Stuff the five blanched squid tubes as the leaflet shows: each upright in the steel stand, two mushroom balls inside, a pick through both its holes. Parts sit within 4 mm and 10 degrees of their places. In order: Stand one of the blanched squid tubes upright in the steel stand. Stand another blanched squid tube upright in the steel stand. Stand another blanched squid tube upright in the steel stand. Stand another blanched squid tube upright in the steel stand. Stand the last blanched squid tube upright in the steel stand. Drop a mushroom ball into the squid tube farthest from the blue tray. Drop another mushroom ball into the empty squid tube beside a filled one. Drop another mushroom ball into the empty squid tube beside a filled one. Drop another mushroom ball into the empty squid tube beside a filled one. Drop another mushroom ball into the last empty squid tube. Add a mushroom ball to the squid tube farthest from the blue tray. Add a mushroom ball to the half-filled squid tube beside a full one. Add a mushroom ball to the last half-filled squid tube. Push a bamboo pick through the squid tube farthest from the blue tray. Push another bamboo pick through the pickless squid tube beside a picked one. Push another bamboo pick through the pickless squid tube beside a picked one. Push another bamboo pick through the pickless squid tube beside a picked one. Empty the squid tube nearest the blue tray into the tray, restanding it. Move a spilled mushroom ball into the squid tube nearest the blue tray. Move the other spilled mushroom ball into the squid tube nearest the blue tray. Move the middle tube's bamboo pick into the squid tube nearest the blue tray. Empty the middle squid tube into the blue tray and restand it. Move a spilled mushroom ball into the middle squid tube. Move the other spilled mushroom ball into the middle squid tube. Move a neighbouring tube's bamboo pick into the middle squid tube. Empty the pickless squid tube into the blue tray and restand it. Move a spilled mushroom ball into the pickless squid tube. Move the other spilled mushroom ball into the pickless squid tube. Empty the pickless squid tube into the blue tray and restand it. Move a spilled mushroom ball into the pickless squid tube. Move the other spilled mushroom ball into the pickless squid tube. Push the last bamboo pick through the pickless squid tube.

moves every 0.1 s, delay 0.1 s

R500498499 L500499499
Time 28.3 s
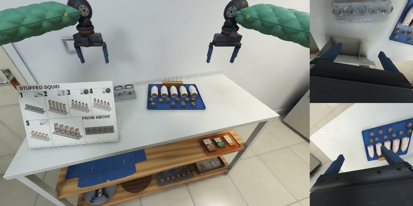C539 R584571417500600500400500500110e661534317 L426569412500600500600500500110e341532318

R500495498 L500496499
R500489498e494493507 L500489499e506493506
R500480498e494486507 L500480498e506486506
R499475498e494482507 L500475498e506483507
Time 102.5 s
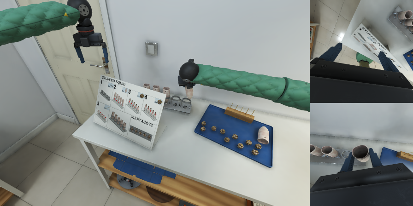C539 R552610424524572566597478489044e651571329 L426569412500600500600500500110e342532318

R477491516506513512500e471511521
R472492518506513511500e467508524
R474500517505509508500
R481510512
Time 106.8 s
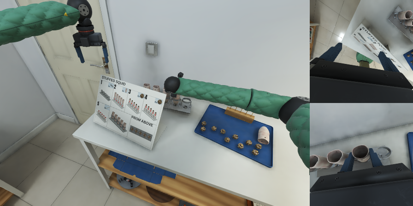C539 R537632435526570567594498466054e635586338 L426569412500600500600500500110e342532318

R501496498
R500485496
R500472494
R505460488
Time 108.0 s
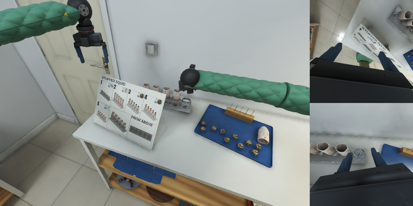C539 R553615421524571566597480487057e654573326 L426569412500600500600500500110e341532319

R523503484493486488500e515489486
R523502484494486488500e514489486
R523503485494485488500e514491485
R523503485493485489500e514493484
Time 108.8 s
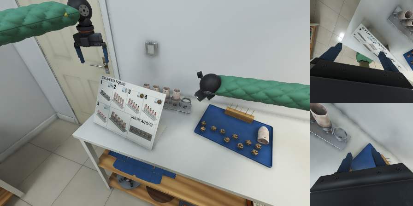C539 R573619408522575562578448536057e669564309 L426569412500600500600500500110e342532319

R522503485494486489500
R522502485493486488500
R522503484493485488500
R522503485494485488500
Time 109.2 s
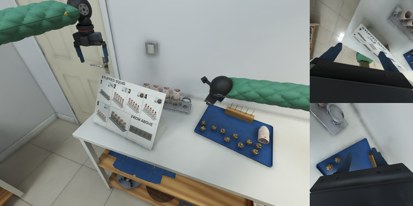C539 R583620402522577560558441556060e676560300 L426568412500600500600500500110e342532319

R523503485494486488500
R522502484494486488500
R522502485494486489500
R523503485493485488500
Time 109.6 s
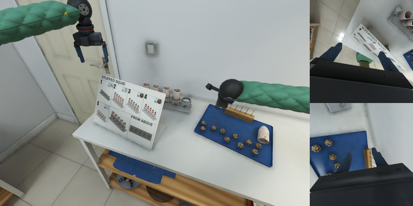C539 R592622396523579558534438571060e681558291 L426569412500600500600500500110e341532319

R522502485493485488500e508495484
R522502484494486488500e508494484
R522503484494486488500
R522504485494485488500
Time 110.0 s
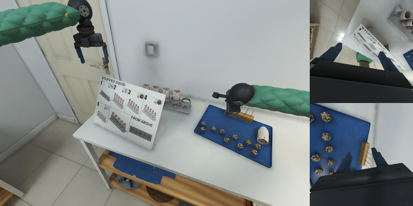C539 R602625390524580555506442581060e686557281 L426570413500600500600500500110e341532319

R523501485494485488500
R523502484494486489500
R522502484493486488500
R522503485493485488500
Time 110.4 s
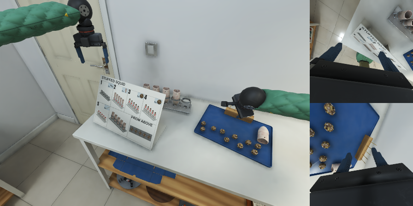C539 R611626384526580554479450584060e689557271 L426569413500600500600500500110e341532319

R522502485494485488500
R522502485494486488500
R522502485494486488500
R522502485494485488500
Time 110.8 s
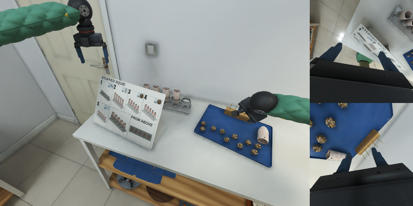C539 R621628378529580552454464581060e692557261 L426569413500600500600500500110e341532319

R522502485494485488500
R522502485494486488500
R522502485494486488503
R526502482494486488500
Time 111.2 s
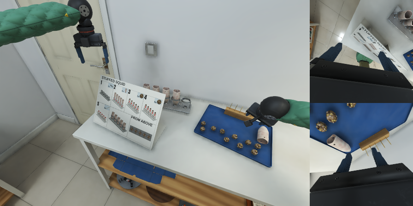C539 R631629372532580551432481571060e694558251 L426569413500600500600500500110e341532320

R531505479494486489500
R531512479496490492500
R527519482498494495500
R516519489499498498500
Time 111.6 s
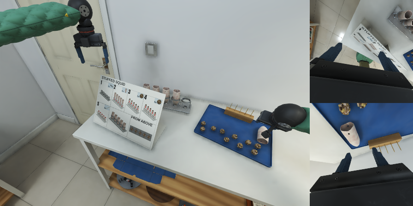C539 R641632366534579551419497558063e696558236 L426569413500600500600500500110e341532319

R505514496
R499507499
hold
hold
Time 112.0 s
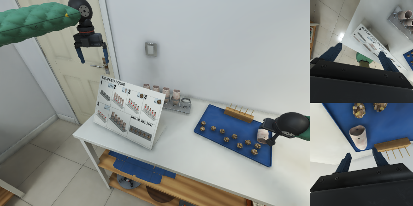C539 R647640362534579551417500556063e696559234 L426569413500600500600500500110e341532320

hold
hold
hold
R498498500
